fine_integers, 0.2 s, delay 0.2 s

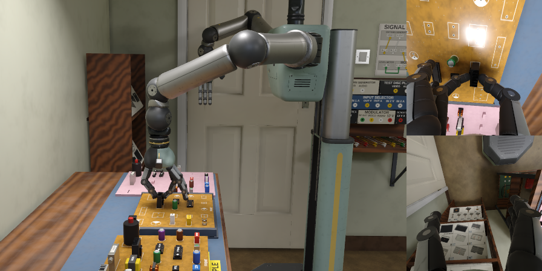R 390 -395 1023, 0 0 -100, 0 100 0, 126, tips 0 -75 145, 23 74 147, 0 74 147, -23 74 147. L 530 424 825, -1 0 -100, 100 1 -1, 13, tips 0 16 145, 23 -78 145, 0 -15 146, -23 -78 145. Base. Camera 410 1599 1237, -1 -98 -19, -100 0 1
39025,-39497,102290,-6,-31398,-15,12610,0,-7532,14509,2303,7365,14673,0,7365,14673,-2303,7365,14673,53019,42413,82526,-22008,-22338,146,1333,0,1647,14457,2303,-7798,14486,0,-1456,14599,-2303,-7799,14485,0,0,0

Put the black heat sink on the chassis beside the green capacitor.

39054,-39484,102290,-6,-31395,-33,12610,0,-7528,14510,2303,7360,14675,0,7360,14675,-2303,7360,14675,52940,42317,83470,-22008,-22338,148,2122,0,2047,14457,2303,-8398,14186,0,-1856,14599,-2303,-8398,14185,-2,-2,-5
